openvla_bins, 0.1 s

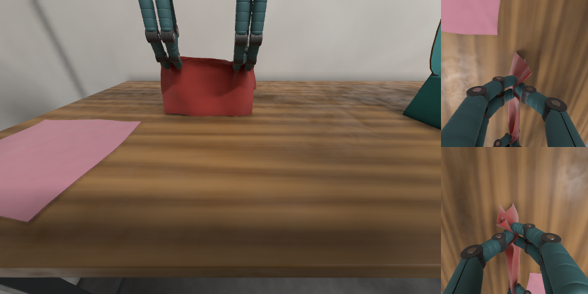R 43 -162 278, 0 74 68, 0 68 -74, 0, tips 0 -9 146, 12 3 147, -12 4 147. L -92 -167 278, 0 74 68, 0 -68 74, 0, tips 0 8 146, 12 -5 147, -12 -5 147. Base. Head 0 35. Camera 940, 0 -82 -57

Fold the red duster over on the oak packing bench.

128 134 126 128 128 128 0 128 128 128 128 128 128 128 128 128 127 132 125 128 128 128 0 128 128 128 128 128 128 128 128 128 128 128 128 128 128
